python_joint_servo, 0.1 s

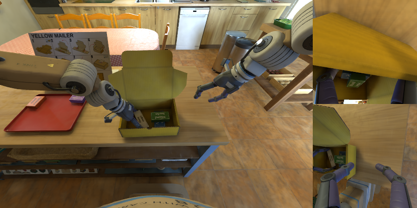R joints 119 44 -106 112 -61 12 -107, 437 -195 145, 24 34 -91, 4 -94 -34, 53, tips 0 -35 146, 0 34 147. L joints 102 25 -113 109 -45 -6 20, 414 79 22, 20 -39 -90, 89 46 0, 106, tips 0 62 146, 0 -61 147. Torso joints 465. Base. Head 0 48. Camera 104 -1 482, 67 0 -75, 0 -100 0
right.servo_j([2.073, 0.762, -1.850, 1.951, -1.060, 0.214, -1.870])
right.gripper.move(0.053)
right.move_thumb(0.000, -0.035, 0.146)
right.move_index(0.000, 0.034, 0.147)
left.servo_j([1.785, 0.433, -1.970, 1.899, -0.790, -0.103, 0.341])
left.gripper.move(0.106)
left.move_thumb(0.000, 0.062, 0.146)
left.move_index(0.000, -0.061, 0.147)
torso.move(0.465)
base.move(0.000, 0.000, 0.000)
head.move(0.000, 0.839)

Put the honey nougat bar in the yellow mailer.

right.servo_j([2.073, 0.762, -1.850, 1.950, -1.060, 0.214, -1.871])
right.move_index(0.000, 0.035, 0.147)
left.servo_j([1.783, 0.436, -1.971, 1.900, -0.788, -0.107, 0.340])
left.gripper.move(0.109)
left.move_thumb(0.000, 0.064, 0.146)
left.move_index(0.000, -0.063, 0.147)
